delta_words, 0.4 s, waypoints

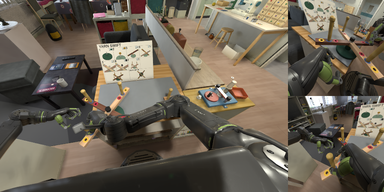R -263 452 157, -66 72 -21, -32 -1 95, 28, tips 16 17 124, 15 77 125, 6 44 68, -10 41 60, -22 40 55. L -399 547 222, 70 64 -32, -42 0 -91, 29, tips 16 -16 107, 16 -77 107, 6 -43 74, -10 -40 66, -21 -39 59. Head -9 53. Camera 623, 0 80 60, 100 0 0

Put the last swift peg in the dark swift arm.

R right 137 up 11 away 74 cw 3 tipleft 1 close 1t500501500i500499500m500500506r500499505l500500504 L right 1 open 1t500500500i500500500m500500500r500501500l500500500
